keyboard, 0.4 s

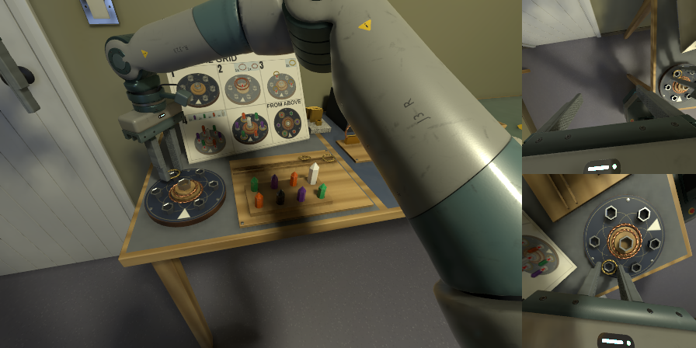R -229 333 438, 0 100 0, -41 0 -91, 37. L -518 154 398, 0 100 0, 98 0 21, 128. Base. Head -12 38. Camera 368, 0 62 79, 100 0 0

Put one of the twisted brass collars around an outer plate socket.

R> f10 w1 x10
